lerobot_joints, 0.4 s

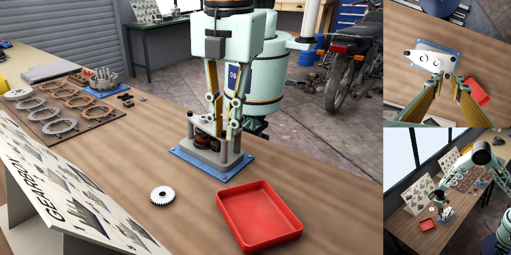R joints -27 39 110 0 31 -164, 671 330 949, 0 0 -100, -20 98 0, 23. Torso joints 159. Base. Camera 1080 636 1245, -61 -61 -50, -69 72 -3
{"j1.pos": -27.2, "j2.pos": 38.5, "j3.pos": 110.5, "j4.pos": 0.0, "j5.pos": 31.0, "j6.pos": -164.3, "grip.pos": 13, "t1.pos": 158.7, "forward.pos": 0.0, "left.pos": 0.0, "turn_left.pos": 0.0}

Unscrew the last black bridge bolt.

{"j1.pos": -27.3, "j2.pos": 37.5, "j3.pos": 110.2, "j4.pos": 0.0, "j5.pos": 32.3, "j6.pos": -146.9, "grip.pos": 13, "t1.pos": 158.7, "forward.pos": 0.0, "left.pos": 0.0, "turn_left.pos": 0.0}
